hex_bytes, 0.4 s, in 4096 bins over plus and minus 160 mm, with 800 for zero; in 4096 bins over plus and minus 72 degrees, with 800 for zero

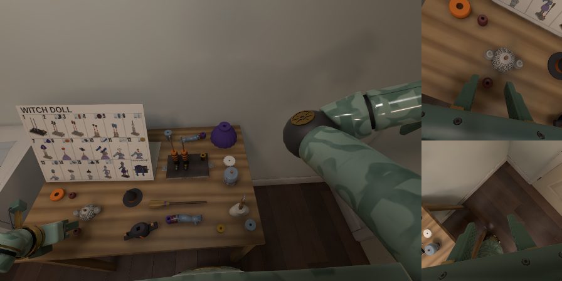R 458 306 257, 16 94 29, 89 -1 -46, 52. L -440 604 139, -9 90 43, 97 -1 24, 43. Base. Head -3 52. Camera 680, 0 79 61, 100 0 0

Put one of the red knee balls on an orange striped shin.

80080080080080080086F7C57FC8778008008009B9800800800800800
